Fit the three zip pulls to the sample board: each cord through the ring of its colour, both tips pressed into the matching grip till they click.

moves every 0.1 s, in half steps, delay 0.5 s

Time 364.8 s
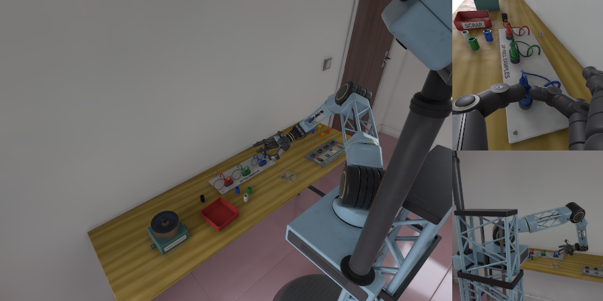C536 R550752573417543465461500592004t500485658i530595676m500512661r470596676e638638525

hold
hold
R501500497
R501502497
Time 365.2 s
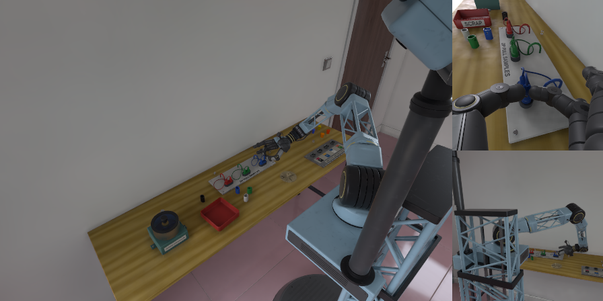C536 R550753573417543464461500592004t500485658i530595676m500512661r470596676e638639525

R500502500
R500504500
hold
hold
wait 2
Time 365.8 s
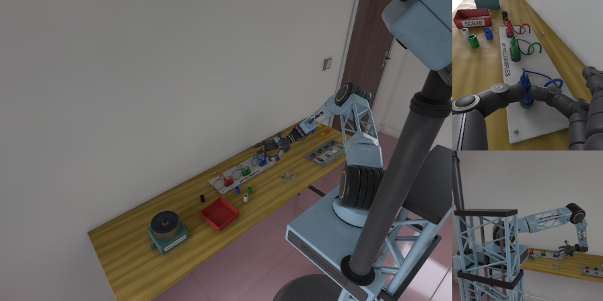C536 R550754573417543464461500592004t500485658i530595676m500512661r470596676e638639525

R500502500
hold
R500504500
hold
R500504500
R500504500
R500506500
hold
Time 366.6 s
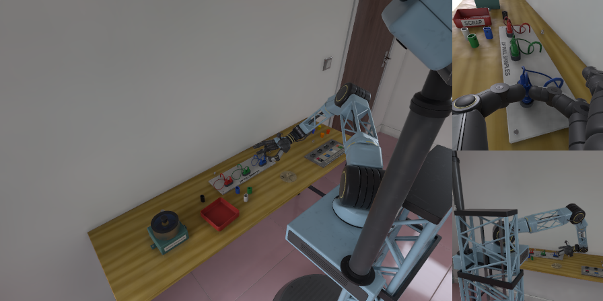C536 R550754573417543464461500592004t500485658i530595676m500512661r470596676e638640525

R500508500
hold
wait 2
R500506500
hold
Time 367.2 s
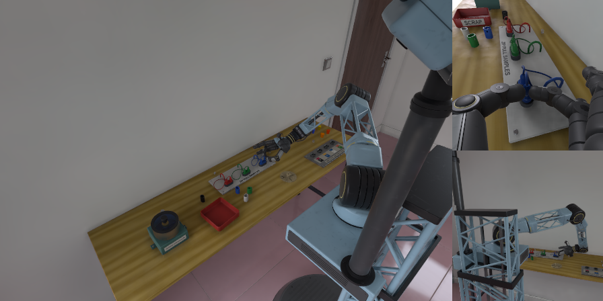C536 R550755573417543464461500592004t500485658i530595676m500512661r470596676e638640525

hold
R500508500
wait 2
R499502498
hold
Rt500514490m500479487r500508496
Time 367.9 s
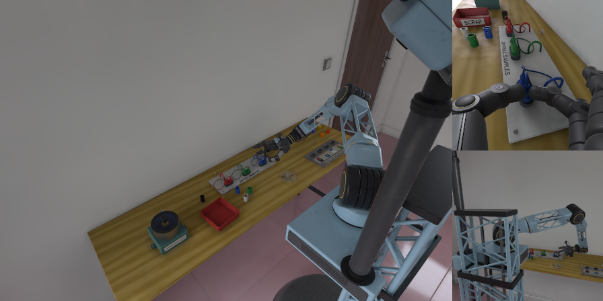C536 R550755573417543464461500592004t500485658i530595676m500512661r470596676e638640525

Rr500512493
Rr500512493
Rr500512493
Rr500512492
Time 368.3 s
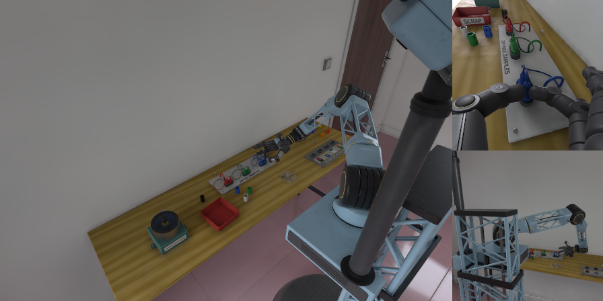C536 R550755573417543465461500592004t500485659i530595676m500512661r470596676e638641525

Rr500512492
Rr500511491
Rr500509492
hold
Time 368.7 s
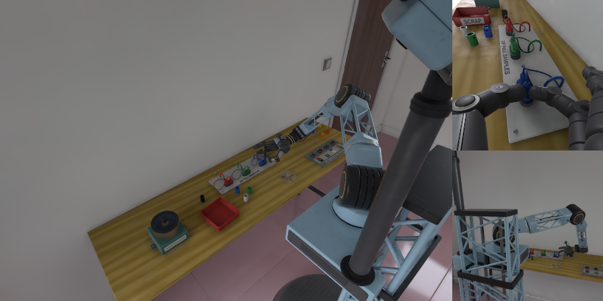C536 R550755573417543465461500592004t500485658i530595676m500512661r470605671e638641525

hold
R500500500498500501500
hold
R500500500497500502500
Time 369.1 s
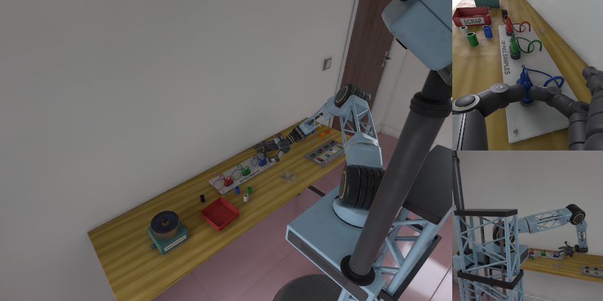C536 R550755573417543464461500592004t500485658i530595676m500512661r470620661e638641525

R500500500494500506500
R500500500
R500500500497500502500
R500498500498500501500
R500500500
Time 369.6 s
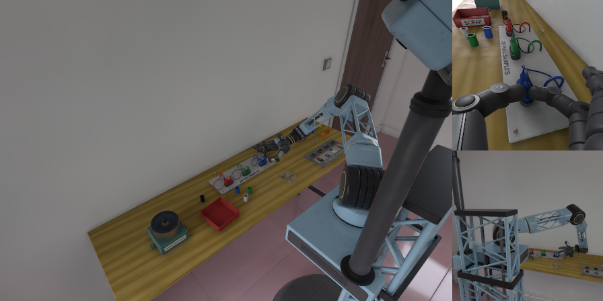C536 R550755573417542464461501592004t500485658i530595676m500512661r470621661e638641526

hold
hold
hold
hold
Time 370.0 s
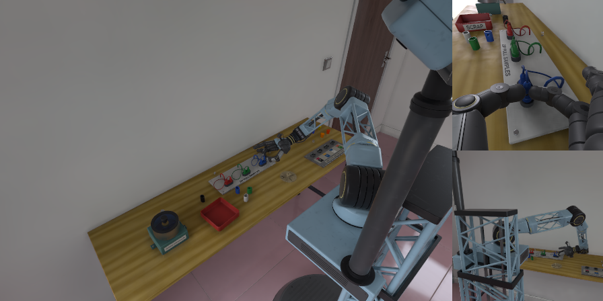C536 R550755573416539463461503592004t500485658i530595676m500512661r470621661e638644526

R500502500
hold
R500502500
R500502500
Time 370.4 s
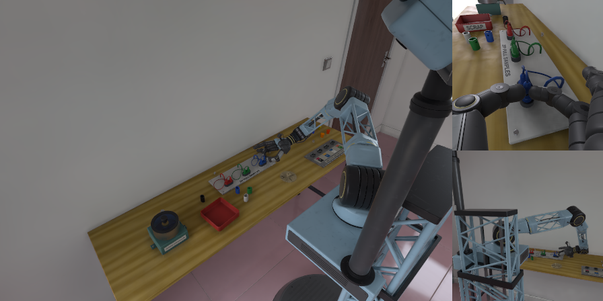C536 R550755573416538463461502592004t500485658i530595676m500512661r470621661e638644526

hold
R500502500
hold
hold
R500500500
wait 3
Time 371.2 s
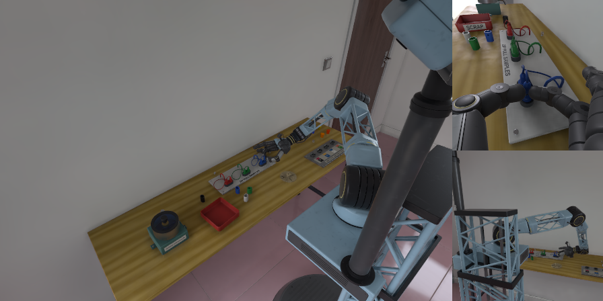C536 R550755573415538463461502592004t500485658i530595676m500512661r470621661e638644526

hold
hold
R500502500
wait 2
R500500500
R500498500
hold
R502498499
hold
R500500500
R500502500
hold
R500502500
hold
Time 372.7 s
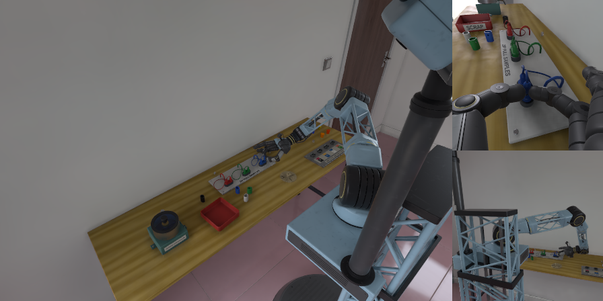C536 R550755573416538463461502592004t500485658i530595676m500512661r470621661e638644526

hold
hold
hold
hold
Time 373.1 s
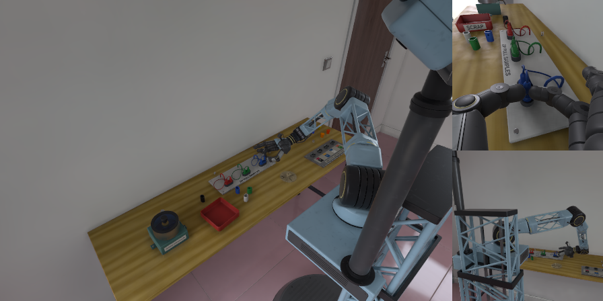C536 R550755573416538463461502592004t500485658i530595676m500512661r470621661e638644526

hold
R498502501
hold
hold
R500504500
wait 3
R499502498
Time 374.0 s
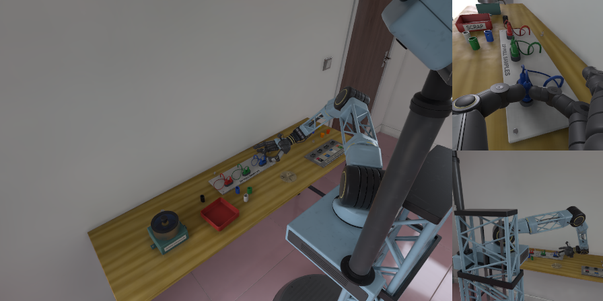C536 R550755574416538463461502592004t500485658i530595676m500512661r470621661e638645526

hold
hold
hold
hold
R499504498
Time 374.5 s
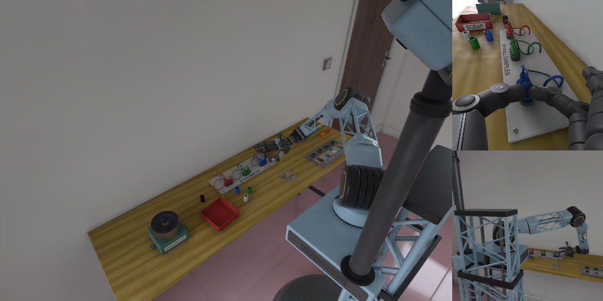C536 R550756574415538463461502592004t500485658i530595676m500512661r470621661e638645526

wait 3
R499502498
R499500498
R499498498
hold
hold
R500502500
hold
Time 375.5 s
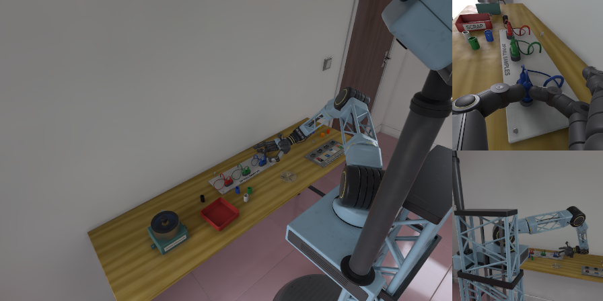C536 R550756573415538463461502592004t500485658i530595676m500512661r470621661e638645526

R500504500
hold
hold
R499504498
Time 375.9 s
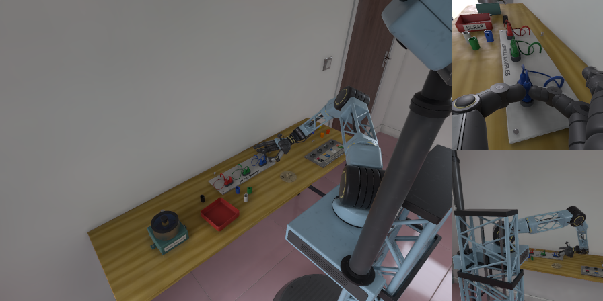C536 R550755573416538463461502592004t500485658i530595676m500512661r470621661e638644526

hold
hold
R500506500
hold
hold
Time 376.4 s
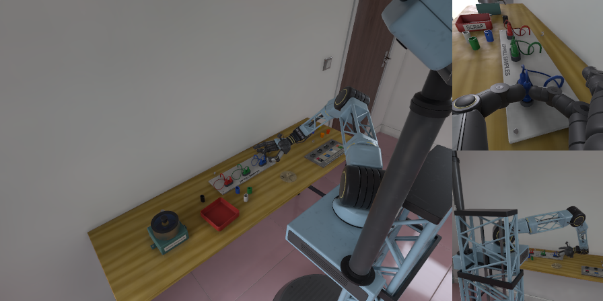C536 R550756573415538463461502592004t500485658i530595676m500512661r470621661e638645526

R499506498
hold
hold
hold
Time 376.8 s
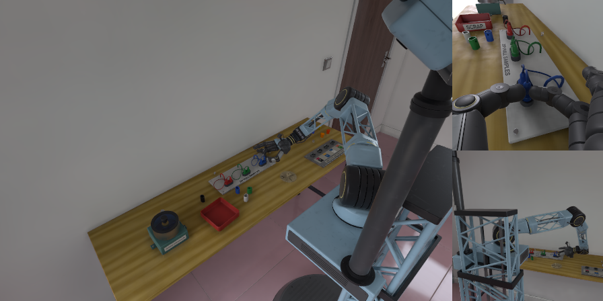C536 R550756573415538463461502592004t500485658i530595676m500512661r470621661e638645526

hold
hold
R500506500
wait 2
R499508498
hold
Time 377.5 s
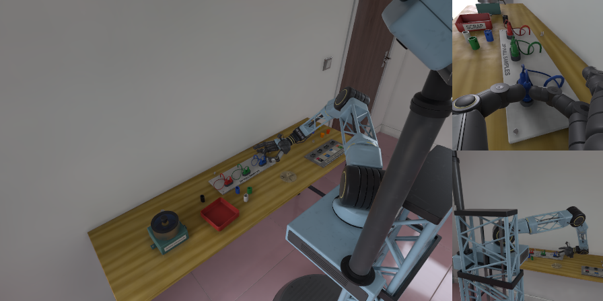C536 R550756573415538463461502592004t500485658i530595676m500512661r470621661e638645526

hold
hold
hold
Rt500507495m500489494r500502498
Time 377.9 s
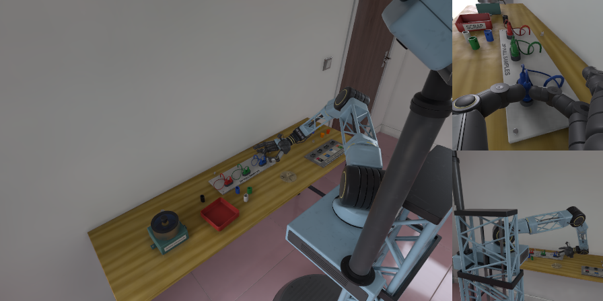C536 R550756573415538463461502592004t500485658i530595676m500512661r470621661e638645526

R500504500t500500501m500499500r500501500
Rt500499500m500501500
R499500498r500501499
Rt500498500m500502500r500500501
R500498500502500499500t500498500m500502500r500498502
R498496501505500492500t500496500i500510495m500505500r500501499
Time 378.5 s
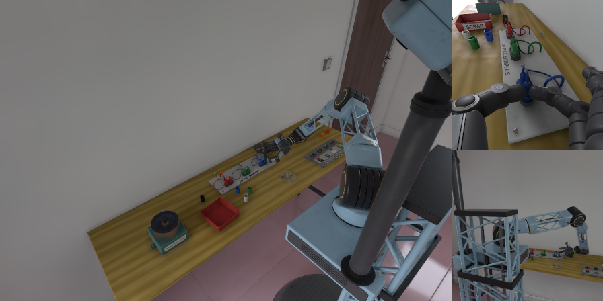C536 R550756573415538463461502592004t500485658i530595676m500512661r470620661e638645526

R497490499507500486500i500517491r500503498
R496482498518500472500t500498499i500517490m500503499r500504496e487418487
R495480496525498458500i500516489r500504496e486394478
R495482496530498447500i500515489r500503497e473382472
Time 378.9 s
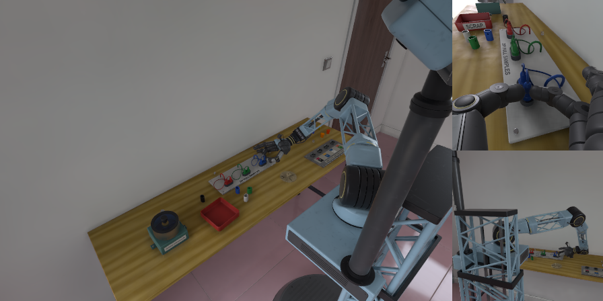C536 R550756573416539463461502592006t500483659i530595676m500513661r470621660e638645526

R493488497532498443500e451386472
R493490497533496441500i500507494e426386470
R494490499533496441500e398392468
R494490499530496447500e387410469
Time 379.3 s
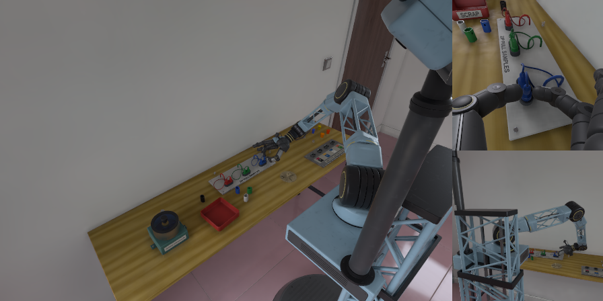C536 R550754573423554467461500592013t500481658i530610668m500517660r470622659e636636525

R494494499526496452500e385430470
R496494498522498457500e382442469
R496494498521498458500i500501500e379454468
R497496499518498462500e387466469
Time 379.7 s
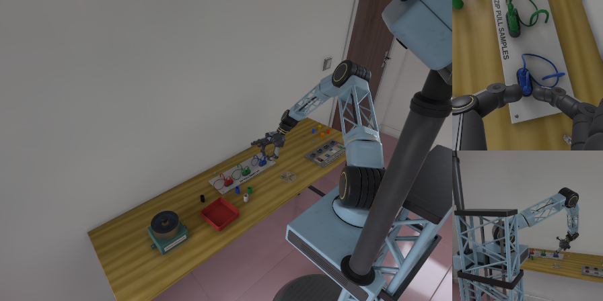C536 R549753573452586483458495591013t500481657i530623658m500517660r470624657e628612519

R499498498513498475500
hold
hold
hold
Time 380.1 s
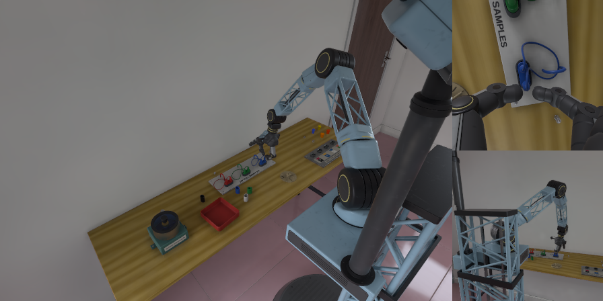C536 R549752573482598499455493589013t500481657i530624657m500517660r470624657e605596513

R499502498t500501500m500498500
R498500497t500505500m500495500
hold
R499500498m500495500
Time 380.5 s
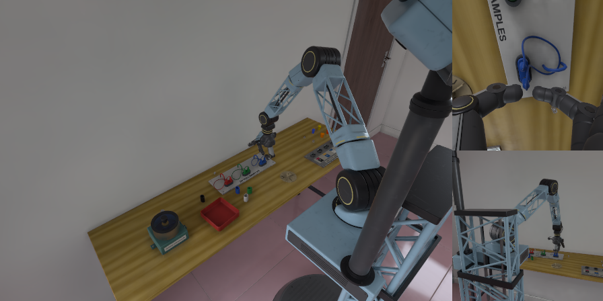C536 R549751573496600507453492588013t500481657i530625657m500517660r470624657e590591508

Rt500504500m500495500
Rm500495500
Rt500504500m500495500
Rt500504500m500495500
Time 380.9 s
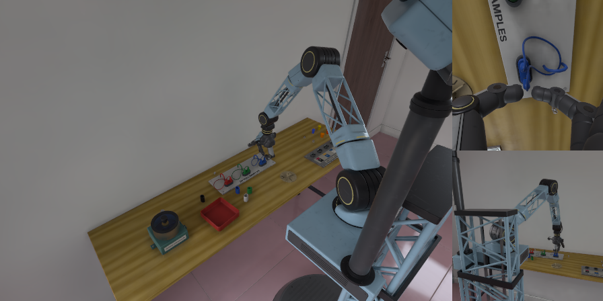C536 R548751573497600506453493588009t500483658i530625657m500515660r470624657e589591508

R500502500t500504500m500495500
R500506500t500505499m500494499
R502512499t500503498i500499501m500494497r500499501
R502516499t500506496i500496503m500489494r500495505
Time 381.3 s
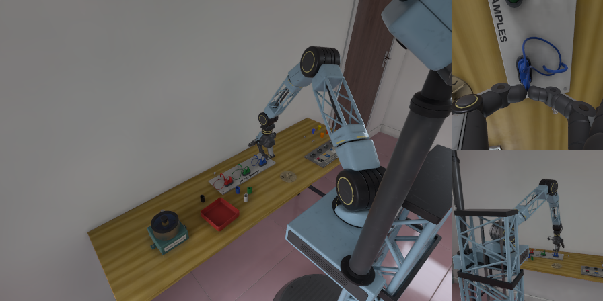C536 R548751572497600506453493588000t500487658i530625657m500509660r470624657e589591508

R501524497t500504497i500495504m500493496r500494505
R501528497i500496504r500493506
R501532497i500495504r500497502
R501532497r500497502
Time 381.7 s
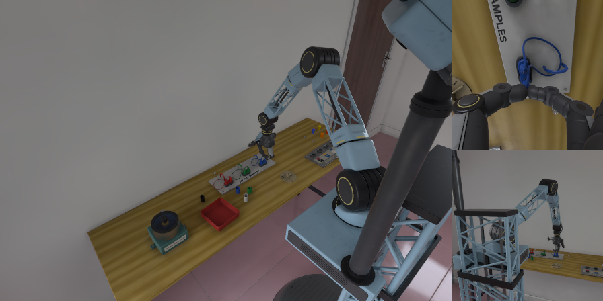C536 R548752573497600506453493588000t500488659i530625657m500508662r470624657e589592508

R501530497
hold
hold
hold
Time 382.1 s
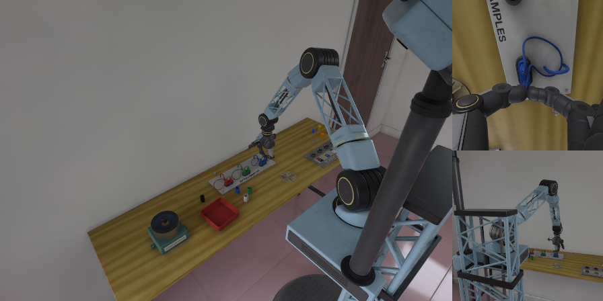C536 R548753573497600507453492588000t500487657i530620661m500508658r470618663e588593509

hold
R503516501
R503508501
R503502501
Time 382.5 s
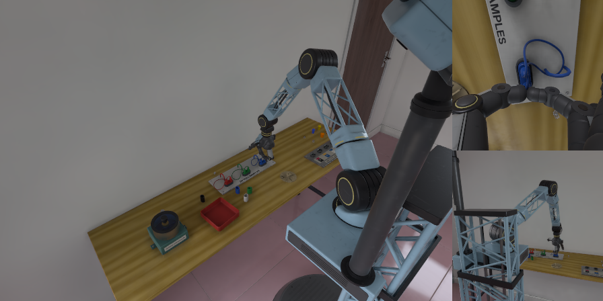C536 R548754572497600507453492588000t500487657i530617664m500508657r470616664e588594509

R503498498
R503496498
R503494501
R500494500
R497498499
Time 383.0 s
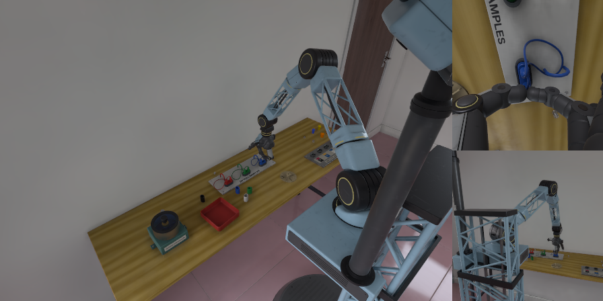C536 R547754572497600507453493588000t500487657i530616664m500508658r470616664e588593509

R497504499i500498501m500493496r500499501
R500510500t500506497i500497502m500492496r500498502
R502514499i500497502m500491496r500497502e503510508
R502516499t500505497m500494497e504512509
